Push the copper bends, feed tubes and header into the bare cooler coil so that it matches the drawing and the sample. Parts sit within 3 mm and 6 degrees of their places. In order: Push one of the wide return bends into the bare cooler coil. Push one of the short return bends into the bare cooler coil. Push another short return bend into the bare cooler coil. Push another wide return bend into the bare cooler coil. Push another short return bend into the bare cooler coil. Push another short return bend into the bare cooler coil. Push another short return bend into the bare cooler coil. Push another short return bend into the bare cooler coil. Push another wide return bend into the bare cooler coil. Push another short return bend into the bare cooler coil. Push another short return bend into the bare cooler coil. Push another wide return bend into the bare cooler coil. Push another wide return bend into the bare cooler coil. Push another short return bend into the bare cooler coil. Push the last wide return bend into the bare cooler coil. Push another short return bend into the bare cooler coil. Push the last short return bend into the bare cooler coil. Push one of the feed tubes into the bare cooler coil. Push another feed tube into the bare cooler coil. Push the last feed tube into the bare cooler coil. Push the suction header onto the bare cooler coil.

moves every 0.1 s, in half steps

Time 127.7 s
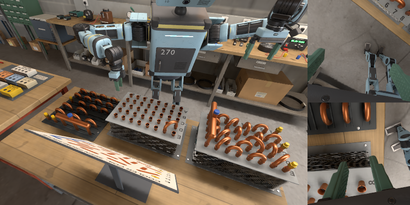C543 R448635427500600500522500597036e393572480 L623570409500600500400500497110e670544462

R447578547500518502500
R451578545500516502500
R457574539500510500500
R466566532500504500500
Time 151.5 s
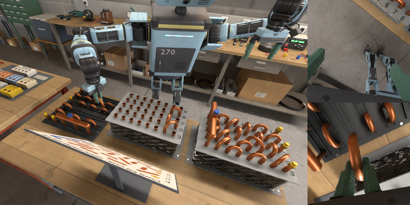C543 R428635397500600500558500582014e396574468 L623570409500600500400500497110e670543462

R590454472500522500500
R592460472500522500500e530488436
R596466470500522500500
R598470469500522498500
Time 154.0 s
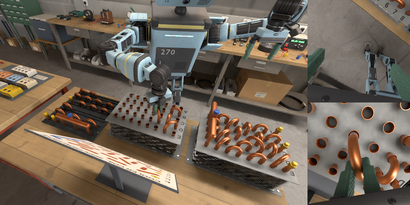C543 R506631372500600500591500542014e445575418 L623570409500600500400500497110e670543462

R500516500
R500518500
R500518500
R500512500
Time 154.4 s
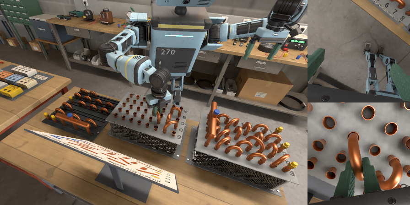C543 R506634372500600500591500542014e445577419 L623570409500600500400500497110e670543462

hold
hold
R500508500500500500510
R500508500500500500508
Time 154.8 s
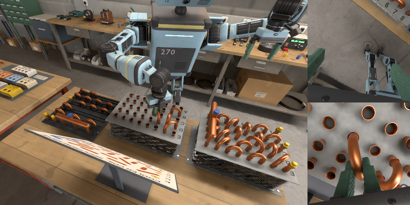C543 R506635372500600500591500542020e445577419 L623570409500600500400500497110e670543462

R500504500
hold
R500494500
R500482500
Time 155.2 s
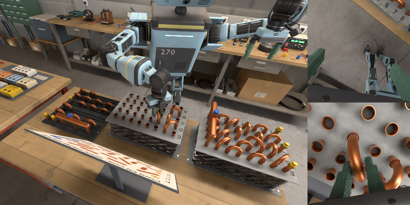C543 R506635372500600500591500542022e445577419 L623570409500600500400500497110e670543462

R500464500
R496448502
R489444509502500500514
R462450528500498500500
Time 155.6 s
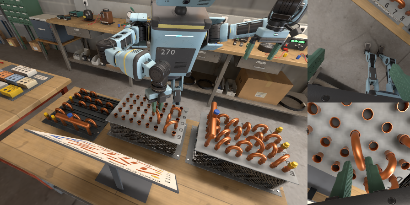C543 R505625373500600500591500542023e444572419 L623570409500600500400500497110e670543462

R435462546500496500500e428476533
R418478557500492500500
R414494560502486500500
R414500562502482500500
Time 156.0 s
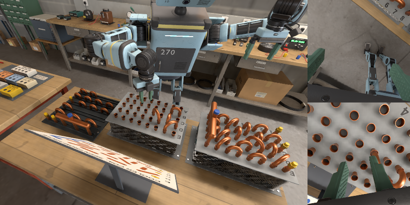C543 R489620384500600499588500548036e426569428 L623570409500600500400500497110e670544462

R414502562502482500500
R414500562500482500500
R414500560500480500500
R414504560502480500500
